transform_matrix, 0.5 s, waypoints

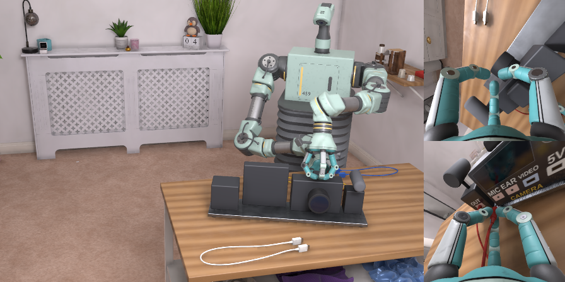R 573 105 64, 89 40 -23, -3 -44 -90, 6, tips 0 -12 146, 10 6 146, -9 5 146. L 734 76 153, 41 7 -91, -29 -93 -21, 17, tips 0 16 133, 14 -8 132, -14 -8 133. Base. Camera 2249 135 854, -90 -25 -36, -27 96 2
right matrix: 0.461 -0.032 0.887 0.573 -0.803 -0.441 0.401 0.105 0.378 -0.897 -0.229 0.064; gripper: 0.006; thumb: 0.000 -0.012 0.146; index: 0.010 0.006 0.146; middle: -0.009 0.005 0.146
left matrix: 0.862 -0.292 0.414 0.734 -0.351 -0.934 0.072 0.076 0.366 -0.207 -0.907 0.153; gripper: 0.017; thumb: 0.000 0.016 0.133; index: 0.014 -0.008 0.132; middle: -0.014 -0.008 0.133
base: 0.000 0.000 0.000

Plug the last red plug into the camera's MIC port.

right matrix: 0.432 0.045 0.901 0.584 -0.778 -0.487 0.397 0.107 0.457 -0.872 -0.175 0.055; gripper: 0.000; thumb: 0.000 0.002 0.138; index: -0.009 -0.005 0.133; middle: 0.009 -0.005 0.134
left matrix: 0.862 -0.292 0.415 0.735 -0.350 -0.934 0.071 0.077 0.367 -0.207 -0.907 0.145; index: 0.014 -0.009 0.132; middle: -0.015 -0.009 0.132
